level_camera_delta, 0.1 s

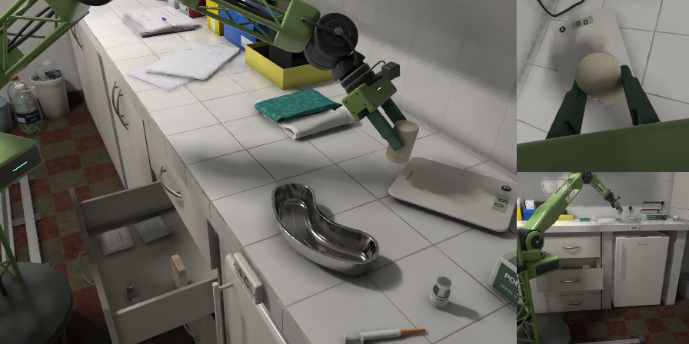R 281 448 777, 60 67 -44, -59 0 -81, 44. Base. Camera 1059, 0 55 83, 100 1 0

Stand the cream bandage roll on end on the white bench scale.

R551509487496500494492 B500500500
